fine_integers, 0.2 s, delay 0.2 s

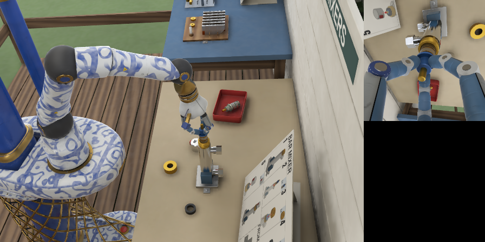R 513 118 253, 17 7 -98, -86 50 -11, 16, tips 0 -15 146, 14 8 145, -14 9 146. Base. Camera 800 -828 1227, -26 68 -68, 96 25 -11
51268,11787,25264,-14810,25581,-322,1588,0,-1541,14592,1369,753,14531,-1441,863,14552,0,0,0

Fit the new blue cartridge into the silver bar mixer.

51232,11865,24269,-14804,25574,-315,106,0,238,13670,-636,-431,13233,666,-603,13151,13,10,0
